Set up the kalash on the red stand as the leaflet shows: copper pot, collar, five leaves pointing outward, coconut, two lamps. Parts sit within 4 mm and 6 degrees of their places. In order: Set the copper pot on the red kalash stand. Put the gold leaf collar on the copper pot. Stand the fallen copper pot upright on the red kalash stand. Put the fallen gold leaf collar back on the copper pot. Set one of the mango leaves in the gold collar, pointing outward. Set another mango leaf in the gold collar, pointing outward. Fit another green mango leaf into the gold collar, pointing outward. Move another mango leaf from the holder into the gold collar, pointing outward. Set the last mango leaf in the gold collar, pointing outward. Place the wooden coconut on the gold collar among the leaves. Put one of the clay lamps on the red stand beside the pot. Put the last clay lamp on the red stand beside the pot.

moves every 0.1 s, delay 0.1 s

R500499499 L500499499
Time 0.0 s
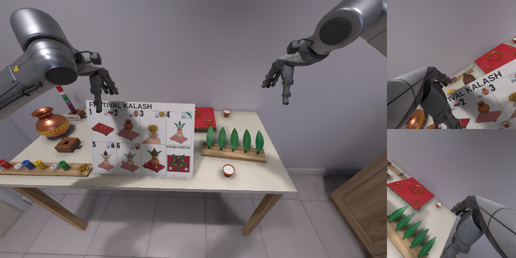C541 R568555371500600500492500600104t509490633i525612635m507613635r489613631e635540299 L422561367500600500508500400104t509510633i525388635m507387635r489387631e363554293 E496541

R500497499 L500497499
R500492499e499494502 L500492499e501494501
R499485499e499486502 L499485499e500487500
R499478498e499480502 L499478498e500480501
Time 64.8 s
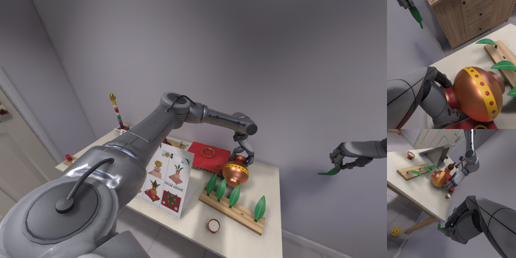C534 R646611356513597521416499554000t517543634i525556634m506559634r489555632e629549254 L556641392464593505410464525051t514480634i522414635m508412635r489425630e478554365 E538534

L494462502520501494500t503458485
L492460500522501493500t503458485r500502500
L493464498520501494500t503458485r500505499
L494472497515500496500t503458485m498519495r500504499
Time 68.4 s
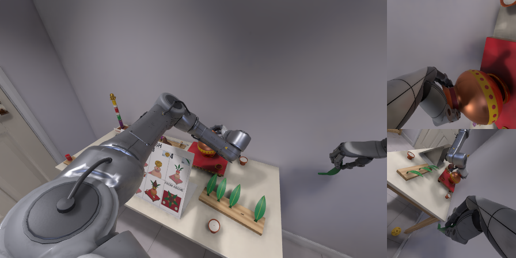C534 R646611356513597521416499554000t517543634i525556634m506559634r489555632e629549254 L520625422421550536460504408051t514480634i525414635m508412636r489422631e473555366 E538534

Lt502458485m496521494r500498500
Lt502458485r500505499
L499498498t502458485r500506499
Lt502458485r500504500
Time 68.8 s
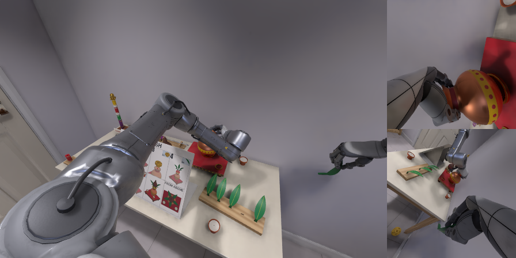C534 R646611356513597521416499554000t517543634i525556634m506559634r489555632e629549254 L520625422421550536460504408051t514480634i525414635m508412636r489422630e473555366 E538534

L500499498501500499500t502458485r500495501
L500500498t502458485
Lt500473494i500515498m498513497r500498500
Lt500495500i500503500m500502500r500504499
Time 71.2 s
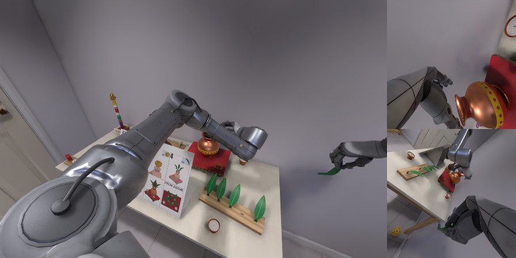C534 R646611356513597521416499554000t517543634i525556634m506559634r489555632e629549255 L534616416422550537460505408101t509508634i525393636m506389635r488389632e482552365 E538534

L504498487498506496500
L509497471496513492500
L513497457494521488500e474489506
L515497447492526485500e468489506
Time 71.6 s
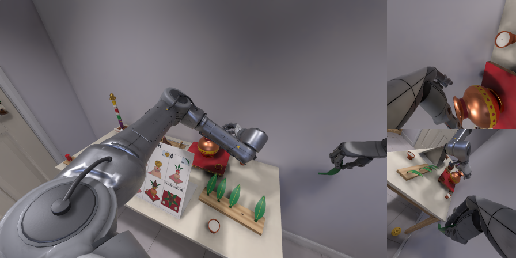C534 R646611356513597521416499554000t517543634i525556634m506559634r489555632e629549255 L537616408432558545448505415101t509508634i525392636m506389635r488389631e478550366 E538534

L512499442489527482500e462492505
L507504440487526481500
L501509441486525479500
L495513443484523477500
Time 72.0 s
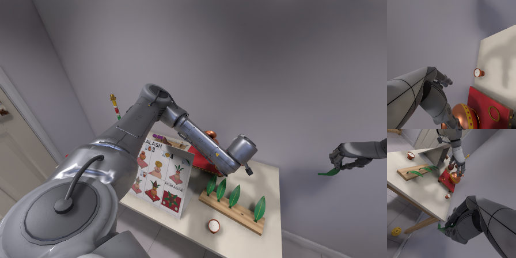C534 R646612356513597521416499554000t517543634i525556634m506559634r489555632e629549255 L544618384471579555421512440101t509508634i525392636m506389635r488389631e462548368 E538534

L490515443483522477500e442520495
L486518444483521478500e441522491
L481520445483520480500e442526486
L476521448484518482500e444526482
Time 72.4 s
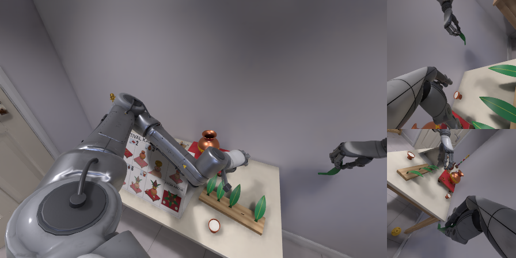C534 R647611356513597521416499554000t517543634i525556634m506559634r489555632e629549255 L542624360515592537412529463101t509508634i525392636m506389635r488389631e438555366 E538534

L471522454488515487500
L467523462492512491500
L463522468496509494500
L460522472499506497500e464510479
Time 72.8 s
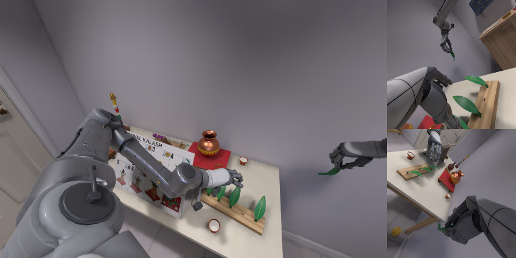C534 R647611356513597521416499554000t517543634i525556634m506559634r489555632e629549255 L530634341537591519412540476101t509508634i525392636m506389635r488389631e416565358 E538534

L458521476502504499500e469503481
L457520479503502501500
L456520481504501502500
L456520481505501502500
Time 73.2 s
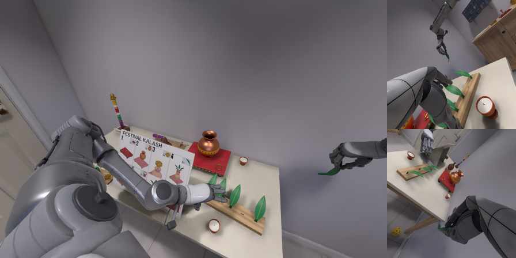C534 R647611356513597521416499554000t517543634i525556634m506559634r489555632e629549255 L513642332539590521411542481101t509508634i525392636m506389635r488389631e402568349 E538534

L456520481505502501500e479495484
L456520482505502501500
L456520482505501502500
L455520481505501502500
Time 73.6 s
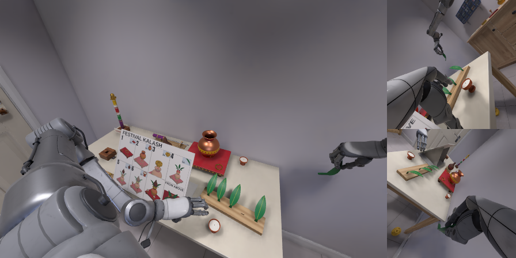C534 R647611356513597521416499554000t517543634i525556634m506559634r489555632e629549256 L494650324538588527411543487101t509508634i525392636m506389635r488389631e391566341 E538534

L456519481505501501500
L456519481505501501500
L456520482505501502500e492500492
L456520482505502502500
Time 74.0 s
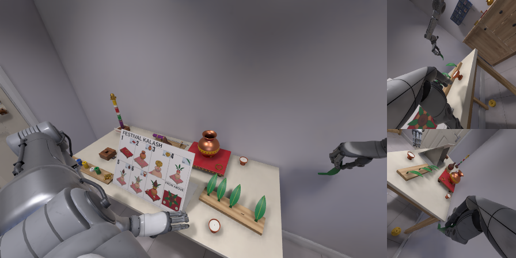C534 R647611356513597521416499554000t517543634i525556634m506559634r489555632e629549256 L475658317538586534410543491101t509508634i525392636m506389635r488389631e385565335 E538534

L457519482505502501500
L458518482505501501500
L465515484505500501500
L474511488503500501500
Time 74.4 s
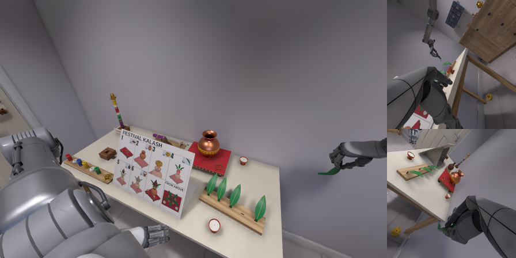C534 R647611356513597521416499554000t517543634i525556634m506559634r489555632e629549256 L457666310538584540410543496101t509508634i525392636m506389635r488389631e381566331 E538534

L486506493
L496502498501500501500
hold
hold
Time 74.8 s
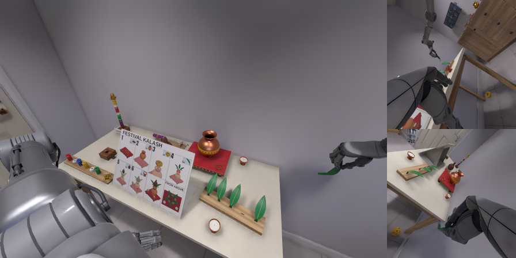C534 R647611356513597521416499554000t517543634i525556634m506559634r489555632e629549256 L452669308537583542409542497101t509508634i525392636m506389635r488389631e380568329 E538534

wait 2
R500500498 L500500499
R500503498 L500503499
R500507498e498508502 L500507499e501507502
R499511498e498513502 L500511499e501511502
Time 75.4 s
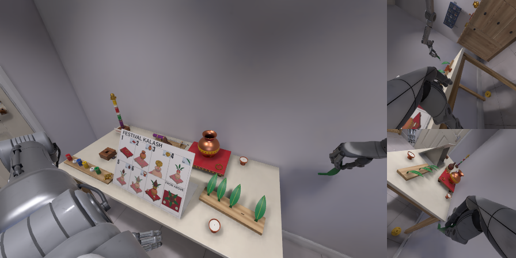C534 R647611356513597521416499554000t517543634i525556634m506559634r489555632e629550256 L452669308537583542409542497101t509508634i525392636m506389635r488389631e380569329 E538534

R499514499e498517502 L501514499e501515501
R500517499e498518503 L501517499e501518501
R500521498e498522503 L500522499e501522501
R500523498e498524503 L500524499e500523500
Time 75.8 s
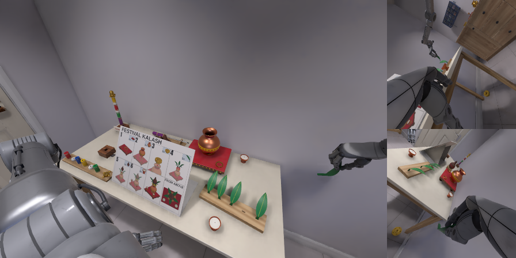C534 R647612356513597521416499554000t517543634i525556634m506559634r489555632e629550256 L452670308537583542409542497101t509508634i525392636m506389635r488389631e381570329 E538534

R500521498e498523503 L500521499e500521500
R500519499e498522503 L500519499e500519501
R500519499e498522503 L500520499e501520501
R499517498e498519502 L500518499e501518501
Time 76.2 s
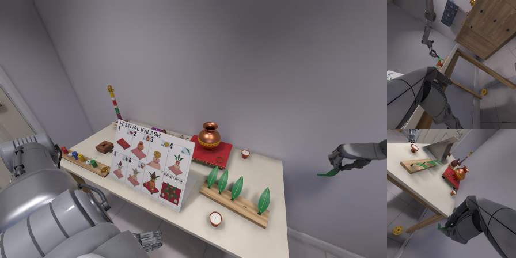C534 R647613356513597521416499554000t517543634i525556634m506559634r489555632e629550256 L452671308537583542409542497101t509508634i525392636m506389635r488389631e381570329 E538534

R500514498e499516502 L500514499e500515501
R500518498e498520503 L500518499e500518501
R500520499e498522503 L500520499e500520501
R499520499e498523503 L500520499e500520501
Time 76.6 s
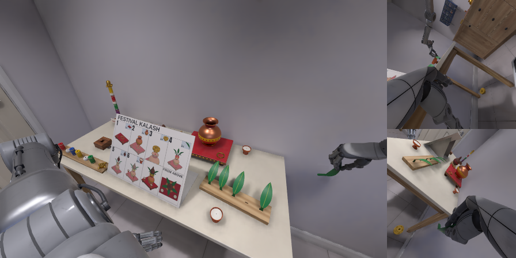C534 R647613356513597521416499554000t517543634i525556634m506559634r489555632e629550256 L452671308537583542409542497101t509508634i525392636m506389635r488389631e381570329 E538534

R500520499e499522502 L500520499e500521500
R500522498e499523502 L500522499e500522500
R500520498e498522502 L500521499e501521501
R500517498e499520502 L500517499e501518501
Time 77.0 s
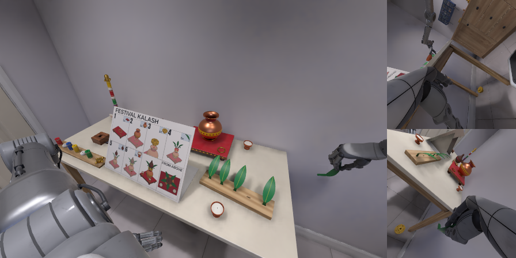C534 R647613356513597521416499554000t517543634i525556634m506559634r489555632e629550256 L452671308537583542409542497101t509508634i525392636m506389635r488389631e381570329 E538534

R500516499e498519502 L500517499e500517501
R499517499e498520502 L500518499e500518500
R499517499e498519502 L500517499e500517500
R500515498e498517502 L500515499e500515501
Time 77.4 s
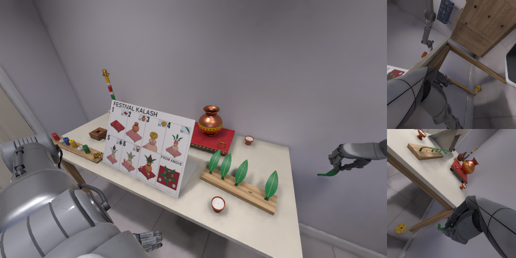C534 R647613356513597521416499554000t517543634i525556634m506559634r489555632e629551256 L452671308537583542409542497101t509508634i525392636m506389635r488389631e381570329 E538534

R500516498e499518502 L500516499e500516501
R500517498e498519502 L500517499e500518501
R500519499e498521502 L500519499e500520501
R500522499e498524502 L501522500e500522501
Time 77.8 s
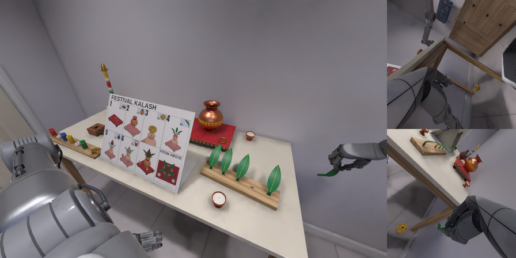C534 R647613356513597521416499554000t517543634i525556634m506559634r489555632e629550256 L452671308537583542409542497101t509508634i525392636m506389635r488389631e381570329 E538534

R499522499e498524502 L501522500e500522500
R500520499e499522502 L500521499e500520500
R500517498e499519502 L500517499e500518501
R500518498e499520502 L500518499e500519501
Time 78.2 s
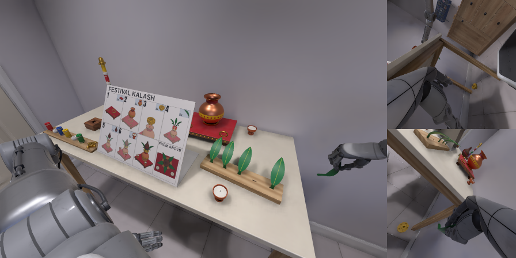C534 R647613356513597521416499554000t517543634i525556634m506559634r489555632e629551256 L452671308537583541409542497101t509508634i525392636m506389635r488389631e381570329 E538534

R500520499e499523502 L500521499e500521501
R500521499e498524502 L500521499e500521501
R500522499e498523502 L500521500e500521501
R499521499e499523502 L500521500e500521501
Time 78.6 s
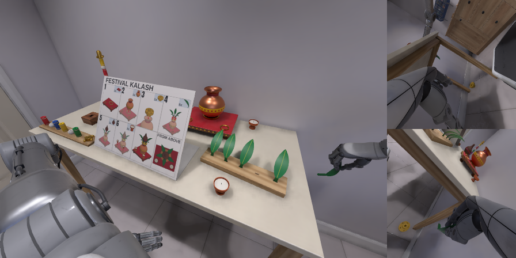C534 R647612356513597521416499554000t517543634i525556634m506559634r489555632e629550256 L452670308537583541409542497101t509508634i525392636m506389635r488389631e381570329 E538534

R499518499e499521501 L500518499e500519501
R500514498e499518501 L500514499e500515501
R500510498e499514502 L500511499e500511501
R500506499e499509502 L500507499e499507500
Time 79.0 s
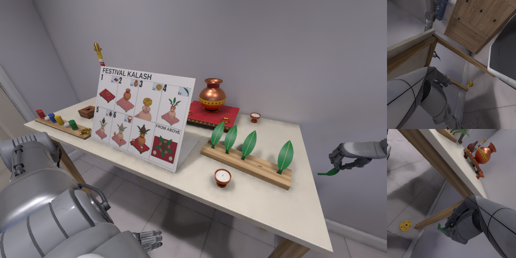C534 R647611356513597521416499554000t517543634i525556634m506559634r489555632e629549256 L452669308537583542409542497101t509508634i525392636m506389635r488389631e381569329 E538534

R500503499
hold
hold
hold
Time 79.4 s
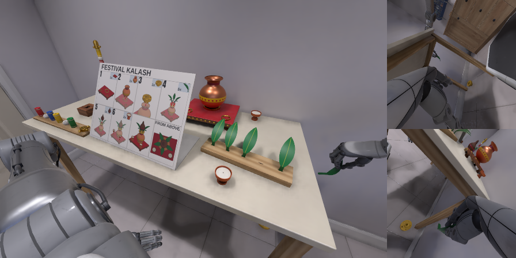C534 R647611356513597521416499554000t517543634i525556634m506559634r489555632e629549256 L452669308537583542409542497101t509508634i525392636m506389635r488389631e380568329 E538534

hold
hold
R500501499 L500502500
R500504499e499506501 L500505500e501505501
R499508499e500511501 L500509499e500509501
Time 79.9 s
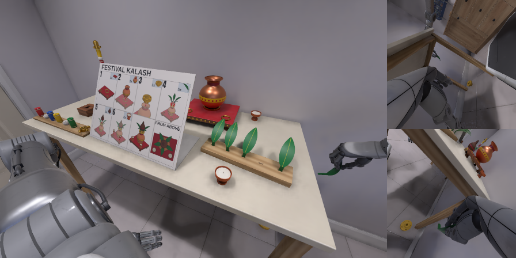C534 R647611356513597521416499554000t517543634i525556634m506559634r489555632e629549257 L452669308537583542409542497101t509508634i525392636m506389635r488389631e380569329 E538534

R500513498e499515501 L501513499e500513501
R500516499e499517502 L500516499e500516501
R500519499e499520502 L500519500e501519501
R499523499e498523502 L500523500e501523500
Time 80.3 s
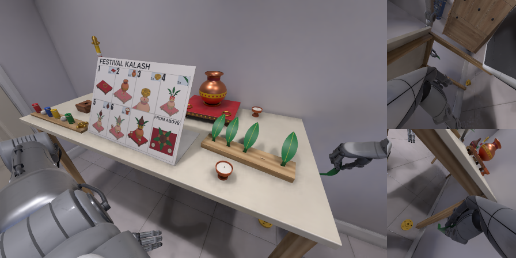C534 R647612356513597521416499554000t517543634i525556634m506559634r489555632e629548256 L452670308537583541409542497101t509508634i525392636m506389635r488389631e381568329 E538534

R500521499e499521502 L500521499e500521500
R500521499e499522502 L500521499e500521500
R500518499e499521501 L500520500e500520501
R500519499e499522501 L500519500e500520501
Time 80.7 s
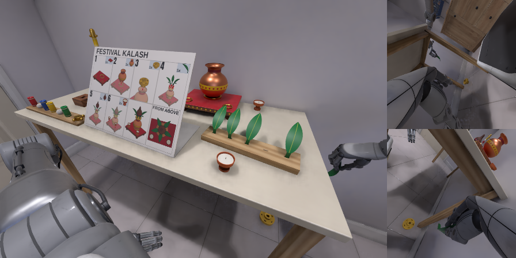C534 R647613356513597521416499554000t517543634i525556634m506559634r489555632e629549257 L452671308537583542409542497101t509508634i525392636m506389635r488389631e381569329 E538534

R500520499e499523502 L500520499e500521501
R500522499e499524502 L500522499e500522500
R500520499e499521502 L500520500e500520500
R500519499e499521501 L500520500e500520500
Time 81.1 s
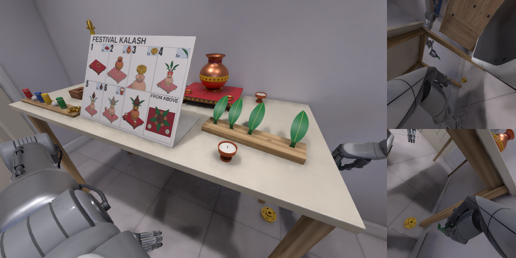C534 R647613356513597521416499554000t517543634i525556634m506559634r489555632e629549257 L452671308537583541409542497101t509508634i525392636m506389635r488389631e381569329 E538534

R500518499e499521501 L500519499e500520501
R500521499e499522501 L500520499e500521501
R500522499e499523501 L500522500e500522501
R500522499e499524501 L500523500e500523500
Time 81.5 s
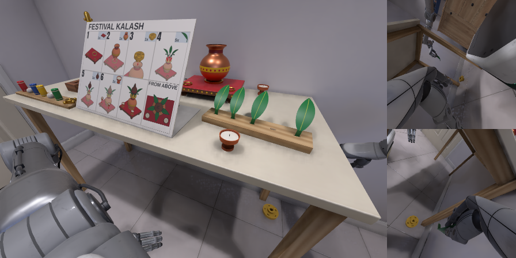C534 R647612356513597521416499554000t517543634i525556634m506559634r489555632e629549257 L452670308537583542409542497101t509508634i525392636m506389635r488389631e381569329 E538534

R499522499e499524501 L500522499e500523500
R499520499e499523501 L500520499e500521501
R500520499e499523501 L501521500e500521501
R500521499e499523502 L500522500e500522500
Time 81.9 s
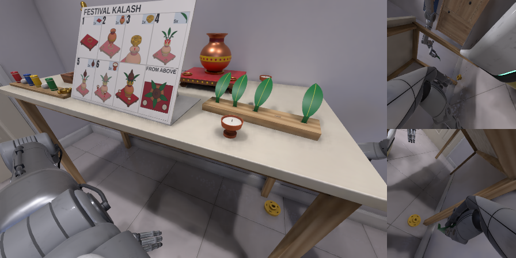C534 R647612356513597521416499554000t517543634i525556634m506559634r489555632e629549257 L452670308537583542409542497101t509508634i525392636m506389635r488389631e381569329 E538534

R500522499e499523502 L500522499e500522500
R500520499e499522502 L500519500e500520501
R500521499e499523502 L500521500e500521501
R500521499e499523501 L500521500e500522500
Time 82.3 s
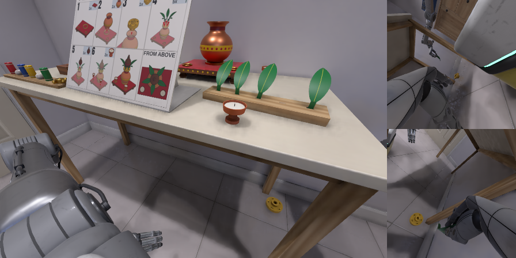C534 R647612356513597521416499554000t517543634i525556634m506559634r489555632e629549257 L452670308537583542409542497101t509508634i525392636m506389635r488389631e381569329 E538534

R500521500e499523501 L500521499e500522500
R500521500e499523502 L500521500e500522500
R499521499e499523501 L500522500e500522500
R500519499e500522501 L500520500e500520500
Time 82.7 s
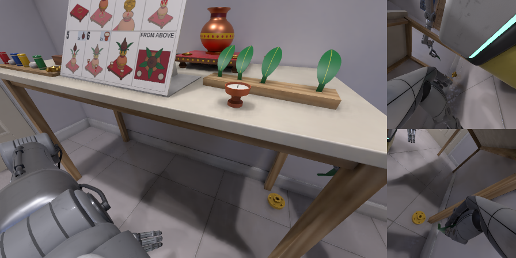C534 R647613357513597521416499554000t517543634i525556634m506559634r489555632e629549257 L452671308537583542409542497101t509508634i525392636m506389635r488389631e381569329 E538534

R500519499e499521501 L500519499e500519501
R500519499e499520501 L500518500e500519501
R500518499e499521501 L500519500e500519501
R500516500e499520501 L500517500e500518500
